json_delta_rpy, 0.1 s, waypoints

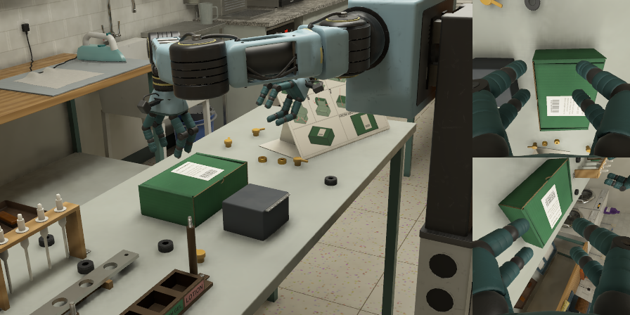R 393 -75 203, 34 78 -53, 22 48 85, 44, tips 19 -30 131, 19 30 131, -19 30 131, -19 -30 131. L 463 262 206, 3 0 -100, 100 -2 3, 51, tips 19 33 131, 19 -34 132, -19 -33 131, -19 33 131. Base. Camera -335 1255 662, 50 -79 -36, -85 -52 -4

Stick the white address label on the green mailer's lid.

{"right": {"position": {"x": -1.7, "y": 0.5, "z": 0.5}, "rotation": {"roll": -0.1, "pitch": 0.0, "yaw": 0.5}, "thumb": {"thumb_x": 0.0, "thumb_y": -0.1, "thumb_z": 0.0}, "index": {"index_x": 0.0, "index_y": 0.1, "index_z": -0.1}, "middle": {"middle_x": 0.0, "middle_y": 0.1, "middle_z": -0.1}, "ring": {"ring_x": 0.0, "ring_y": 0.0, "ring_z": -0.1}}, "left": {"position": {"x": -0.4, "y": 0.1, "z": 0.0}, "rotation": {"roll": -0.1, "pitch": 0.0, "yaw": 0.0}, "grip": 0.46, "thumb": {"thumb_x": 0.0, "thumb_y": 0.4, "thumb_z": 0.5}, "index": {"index_x": 0.0, "index_y": 0.3, "index_z": 0.3}, "middle": {"middle_x": 0.0, "middle_y": -0.3, "middle_z": 0.3}, "ring": {"ring_x": 0.0, "ring_y": 0.4, "ring_z": 0.3}}, "base": {"forward": 0.5, "left": 0.1, "turn_left": 0.0}}
